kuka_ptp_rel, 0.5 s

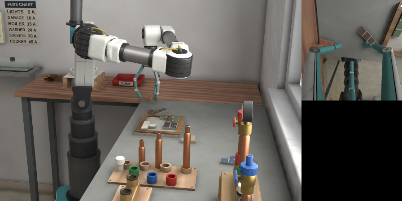R joints 84 37 -78 129 -91 100 42, 320 -65 65, -1 -1 -100, -65 -76 1, 76, tips 0 -43 200, 39 23 199, -39 22 200. Torso joints 316. Base. Camera -22 -1926 645, 17 94 -30, 98 -18 0

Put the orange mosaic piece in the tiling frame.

PTP_REL {A1 -0.19, A2 -14.86, A3 -3.00, A4 -11.86, A5 -4.03, A6 -1.02, A7 13.67}
GRIP(75.7)
